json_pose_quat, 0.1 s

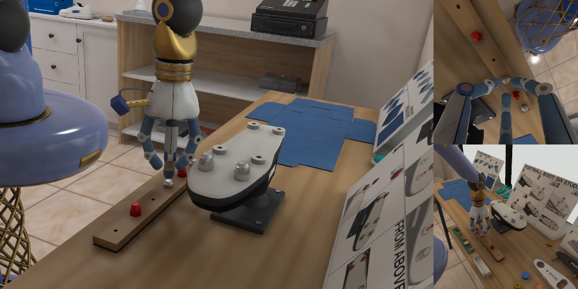R 407 21 60, -1 -1 -100, -50 87 0, 26, tips 0 -21 146, 18 10 147, -18 11 147. Base. Camera 703 -518 356, -34 86 -38, 91 40 8
{"arm": {"position": [0.407, 0.021, 0.060], "rotation": [0.006, 0.257, -0.967, 0.001], "gripper": 0.026, "thumb": [0.000, -0.021, 0.146], "index": [0.018, 0.010, 0.147], "middle": [-0.018, 0.011, 0.147]}, "base": [0.000, 0.000, 0.000]}

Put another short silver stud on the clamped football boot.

{"arm": {"position": [0.407, 0.021, 0.044], "rotation": [0.007, 0.256, -0.967, 0.001], "thumb": [0.000, -0.020, 0.146], "middle": [-0.018, 0.012, 0.146]}}
